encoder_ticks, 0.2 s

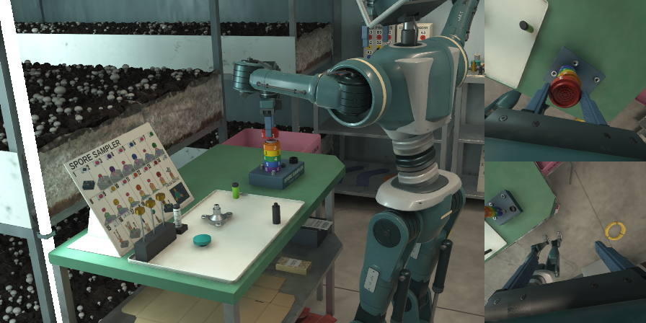R joints -9 127 35 105 -49 99 -147, 354 -326 1315, 0 0 -100, 0 -100 0, 110. L joints 97 20 -102 82 -82 81 97, 509 70 1055, 0 0 -100, 59 -80 0, 57. Torso joints 500. Base. Camera -866 1485 1653, 69 -64 -34, -69 -72 -6
1941,3488,2443,3240,1492,3175,370,110,3150,2280,885,2986,1109,2973,3154,57,500,0,0,2048

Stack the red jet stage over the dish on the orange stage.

1941,3488,2443,3240,1492,3175,371,110,3149,2267,887,2970,1109,2972,3152,54,500,0,0,2048
